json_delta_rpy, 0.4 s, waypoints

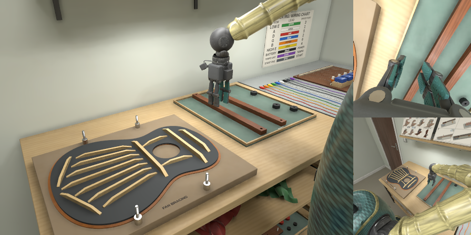R 674 -229 89, 0 1 -100, -4 -100 -1, 42. Base. Camera 63 554 501, 66 -60 -45, -68 -73 -2

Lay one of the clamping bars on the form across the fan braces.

{"arm": {"position": {"x": 10.5, "y": -56.2, "z": -16.0}, "rotation": {"roll": -0.6, "pitch": 0.3, "yaw": -8.8}}, "base": {"forward": 0.3, "left": 0.1, "turn_left": 0.0}}
